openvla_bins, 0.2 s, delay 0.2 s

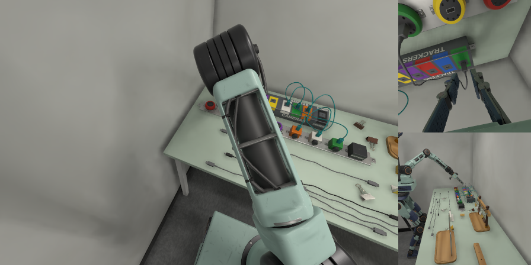R 188 -240 905, 29 -11 95, -91 -35 24, 30. Base. Camera 725, 0 -58 -82

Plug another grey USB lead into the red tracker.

124 128 113 110 130 151 63 128 128 128
